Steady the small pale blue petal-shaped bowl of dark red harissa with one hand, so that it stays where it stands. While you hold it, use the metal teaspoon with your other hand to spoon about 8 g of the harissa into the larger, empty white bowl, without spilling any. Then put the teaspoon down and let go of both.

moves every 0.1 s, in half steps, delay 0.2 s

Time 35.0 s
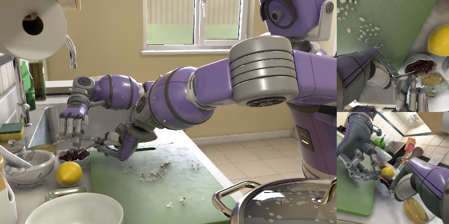C516 R438579448502587450503450413000t515538624i517552626m506544568r490541561e502555516 L454576449415508551480404480000t515460624i523448626m506447625r490460561e535517371

hold
Lr500499498
hold
hold
Lr500499498
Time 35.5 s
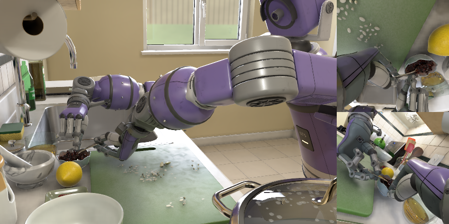C516 R438579448502587450503450413000t515538624i517552626m506544568r490541561e502555516 L454576449415508551480404480000t515460624i524448626m506447625r490458558e535517371

hold
hold
hold
hold
L501498499499500501500
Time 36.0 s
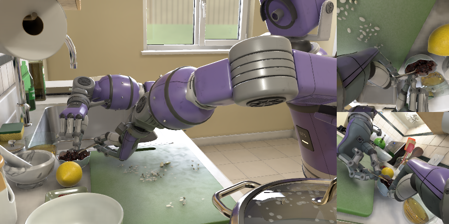C516 R438579448502587450503450413000t515538624i517552626m506544568r490541561e502555516 L454576449415508551480404480000t515460624i524448626m506447625r490457555e535517371

L503498500496498501500
Rt502505499i500495498 L503496500493498504500
L506496500492498506500
L506496497492500509500
L506494497492500509500
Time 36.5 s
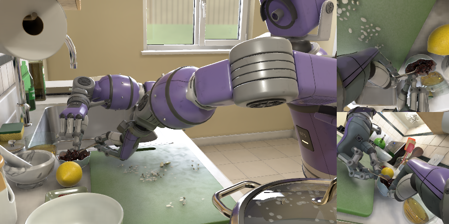C516 R438579448502587450503450413000t515538624i517552626m506544568r490541561e502555516 L454575449414508550481403483000t515460624i524448626m506447625r490457555e535518371

L506492497492500509500
L507490499492500509500
L506488497494500509500
L506488497494500509500i497511496m500506498
L506490497
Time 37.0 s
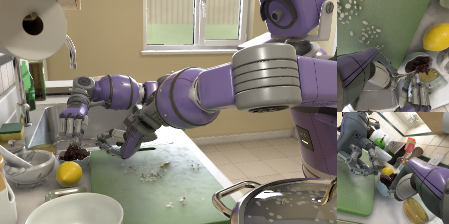C516 R438579448502587450503450413000t516538625i516552626m506544568r490541561e502555516 L456573448413505550489401491000t515460624i524448626m506447625r490457555e536519369

L504494499497500503500
hold
L500498500
hold
hold
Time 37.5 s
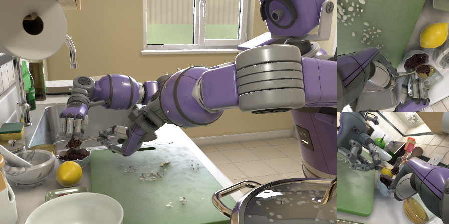C516 R438579448502587450503450413000t516538625i516552626m506544568r490541561e502555516 L457571448413503550493400494000t515461624i524449626m506447625r490457555e536520368

hold
hold
hold
L499494499500498500500
Rt500505499 L499488496500494500500
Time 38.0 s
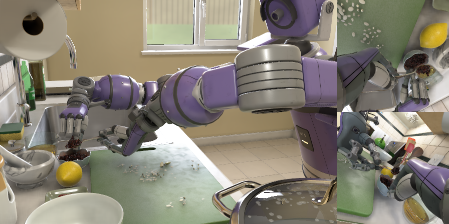C516 R438579448502587450503450413000t516538625i516552626m506544568r490541561e502555516 L457571448413503550493400494000t515461624i524449626m506447626r490457555e537519368

L499478493500492500500
L497470489500490500500e506482497
L500468483501486501500e507482496
L501470476501482501500e508482494
L504476462503478500500
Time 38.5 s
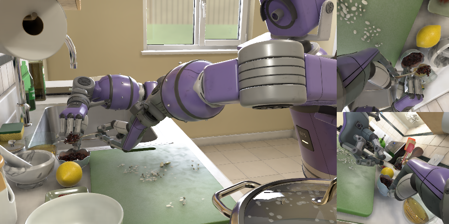C516 R438579448502587450503450413000t515538625i516552626m506544568r490541561e502554516 L456567446411503545493400494000t515461624i524449626m506447626r490457555e537517368

L505482452503474500500
L505486443501472501500
L507486442501470501500e517498480
L507486439503470500500e517494483
L504486439503470500500e517492483
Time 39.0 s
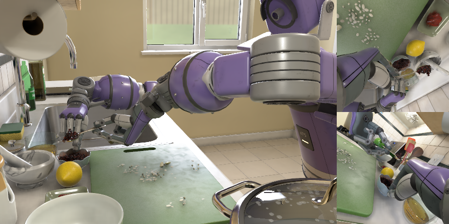C516 R438579448502587450503450413000t515538625i516552626m506544568r490541561e502554516 L457561434403502525496401491000t515461624i524449626m506447626r490457555e541515363

L502486438503470500500e515494484
L502490438501470499500e514496486
L502496435501468499500e510500490
L501498434501466501500e508500491
L499498432501466501500e507500493
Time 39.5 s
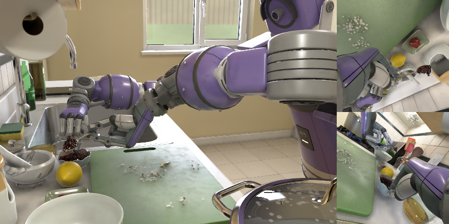C516 R438579448502587450503450413000t515538625i516552626m506544568r490541561e502554516 L458557416400502497499401487000t515461624i524449626m506447626r490457555e545514359

L498500431503466500500e506502494
L497498432506468500500e507502493
L499500432506470500500e508504491
L502498443511476494500e514498489
L504496456520484491500
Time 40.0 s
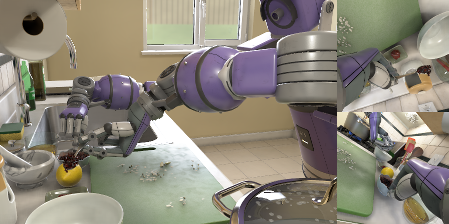C516 R438579448502587450503450413000t515538625i516552626m506544568r490541561e502554516 L458557396406502466503401485000t515461624i524449626m506447626r490457555e548514357

L505492466525492488500
L505494472531498486500
L504494473534500486500
L505494472534500486500
L504496470532500487500
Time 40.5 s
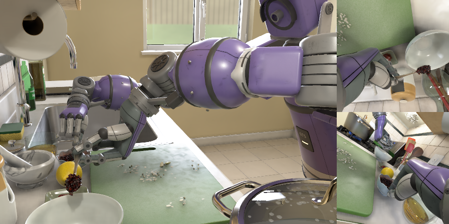C516 R438579448502587450503450413000t515538625i516552626m506544568r490541561e501555517 L460556384412518456497406466000t515461624i524449626m506447626r490457555e553514351

L503498469532500487500
L500498472532500487500
L498496476534500486500
L496496479534500486500e503504497
L493496482534500486500
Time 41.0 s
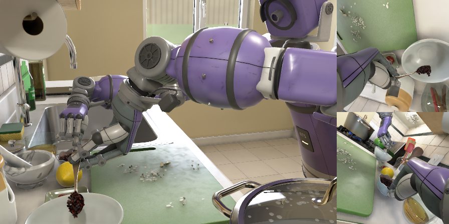C516 R438579448502587450503450413000t515538625i516552626m506544568r490541561e501555517 L461556376416542466486422439000t515461624i524449626m506447626r490457555e560517346

L491496480532500487500
L491502480532500487500
L490500479534500488500
L491502477534500486500
L491504477534500486500
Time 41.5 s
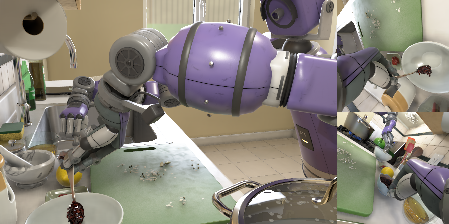C516 R438579448502587450503450413000t515538625i516553626m506544568r490541561e502554516 L459556372423561482478447418000t515461624i524449626m506447626r490457555e559520346

L490506479531500488500
L491506483524500490500
L494504489516500493500
L499502496508500497500
hold
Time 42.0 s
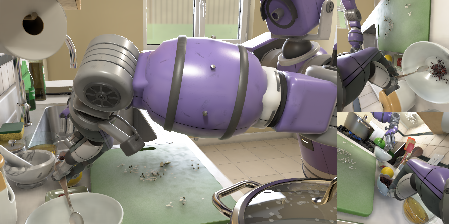C516 R438579448502587450503450413000t515538625i516552626m506544568r490541561e502554516 L457557367431572502473477407000t515461624i524449626m506447626r490457555e552525350

hold
hold
hold
L499492504493500501500
L500484511486500506500
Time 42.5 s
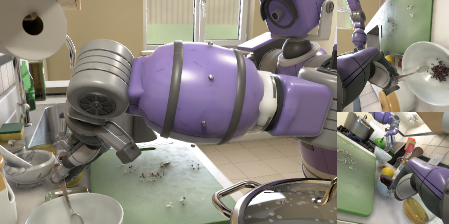C516 R438579448502587450503450413000t515538625i516552626m506544568r490541561e502554516 L457558366432573505472481406000t515461624i524449626m506447626r490457555e551525351

L502476524477500509500
L502470530470500513500
L502468533466500514500
L502468533469500514500
L499474544472504514500
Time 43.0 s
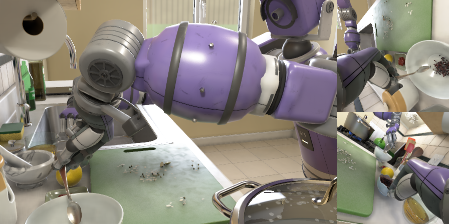C516 R438579448502587450503450413000t515538625i516552626m506544568r490541561e502554516 L457553370427568494474464410000t515461624i524449626m506447626r490457555e554521349

L498482557477512514500
L495488576485520516500
L495496591490526516500e489490511
L495500599494528517500
L494500598496530516500
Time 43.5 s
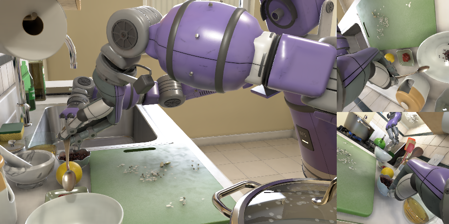C516 R438579448502587450503450413000t515538625i516552626m506544568r490541561e502554516 L456546384417554485475440424000t515461624i524449626m506447626r490457555e555516350

L494504595496530516500
L492506593496528516500
L491510595494526514500
L489516593496524513500
L489518591497522511500
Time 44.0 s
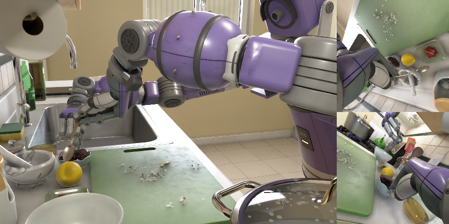C516 R438579448502587450503450413000t515538625i516552626m506544568r490541561e502555516 L454546411409540506466432435000t515461624i524449626m506447626r490457555e549516355

L488522589497520511500e465504538
L488522589496520513500
L491526584496520510500
L502534569497516509500
L509538551499512507500
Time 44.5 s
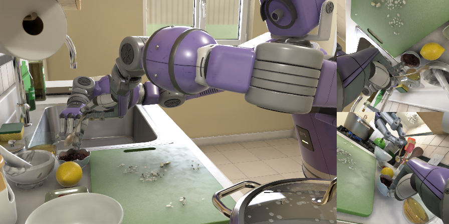C516 R438579448502587450503450413000t515538625i516552626m506544568r490541561e502555516 L451551436408530524461426446000t515461624i524449626m506447626r490457555e539518365

L512534534499508504500
L509526520
L504514510
hold
hold
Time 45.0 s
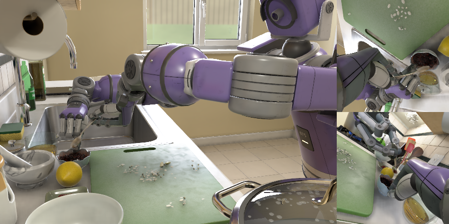C516 R438579448502587450503450413000t515538625i516552626m506544568r490541561e502555516 L452559450409526532460423451000t515461624i524449626m506447626r490457555e535522370

L501500499
hold
L500504500500502497500
L500510500501504493500
L500516500503506489500
L500520500503508486500
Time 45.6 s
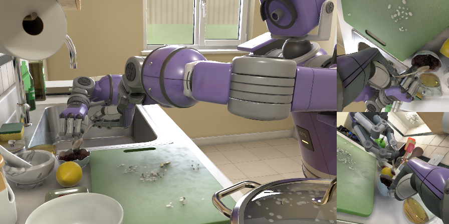C516 R438579448502587450503450413000t515538625i516552626m506544568r490541561e502555516 L452561450410528533458423451000t515461624i524449626m506447626r490457555e534522370

L500522503501506487500
L500524503500504492500
L500522500
Rt501506498i501495499 L499520499
L496516496t503484494i497511495m500507496
